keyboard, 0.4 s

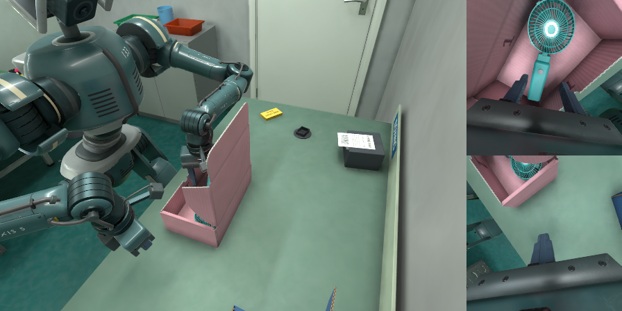R -225 521 315, 9 98 18, 74 6 -67, 0. L -117 590 562, 1 100 0, -100 1 -1, 63. Base. Camera 676, -4 66 75, 100 6 0

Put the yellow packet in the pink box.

L> a9 r33 w73 q7 z43
